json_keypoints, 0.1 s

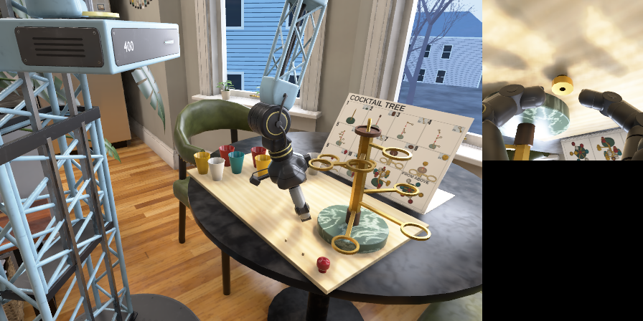R 529 181 41, 36 10 -93, -15 99 5, 39, tips 0 -32 158, 30 124 157, 0 30 160, -30 123 159. Base. Camera 452 -562 513, -11 91 -41, 99 12 -1
{"arm": {"points": [485.8, 169.3, 152.5, 533.5, 152.0, 39.8, 524.7, 210.2, 42.6], "thumb": [0.0, -32.5, 158.1], "index": [30.3, 124.4, 157.0], "middle": [0.0, 29.7, 160.0], "ring": [-30.3, 122.6, 159.0]}, "base": [0.0, 0.0, 0.000]}

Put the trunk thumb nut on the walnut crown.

{"arm": {"points": [485.4, 169.3, 143.5, 533.3, 152.2, 30.9, 524.5, 210.0, 33.6], "thumb": [0.0, -32.7, 157.9], "index": [30.3, 124.5, 156.9], "middle": [0.0, 30.3, 160.0], "ring": [-30.3, 125.0, 156.6]}}
